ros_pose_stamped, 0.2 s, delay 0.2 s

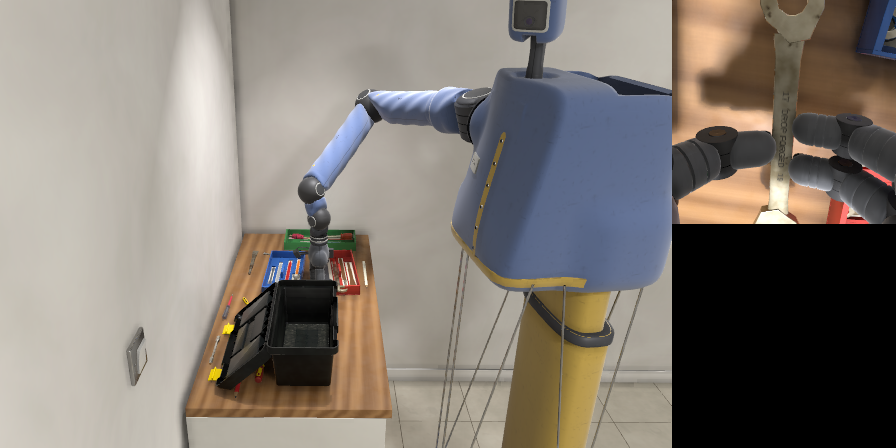R 506 -461 64, 1 0 -100, -5 -100 0, 9, tips 0 -17 159, 15 15 160, -15 14 160. Base. Camera 717 1294 1061, -14 -91 -39, -99 15 1
pose: {position: {x: 0.5056, y: -0.4610, z: 0.0638}, orientation: {x: -1.000, y: 0.023, z: -0.003, w: 0.001}}
gripper: {position: 0.0088}
thumb: {thumb_x: 0.0000, thumb_y: -0.0169, thumb_z: 0.1592}
index: {index_x: 0.0152, index_y: 0.0145, index_z: 0.1603}
middle: {middle_x: -0.0152, middle_y: 0.0143, middle_z: 0.1605}
base: {forward: 0.0000, left: 0.0000, turn_left: 0.000}

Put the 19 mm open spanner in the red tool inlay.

pose: {position: {x: 0.4879, y: -0.5078, z: 0.1099}, orientation: {x: -0.986, y: 0.162, z: -0.030, w: -0.002}}
gripper: {position: 0.0000}
thumb: {thumb_x: 0.0000, thumb_y: -0.0059, thumb_z: 0.1522}
index: {index_x: 0.0152, index_y: 0.0055, index_z: 0.1553}
middle: {middle_x: -0.0152, middle_y: 0.0058, middle_z: 0.1560}
base: {forward: 0.0000, left: 0.0000, turn_left: 0.001}
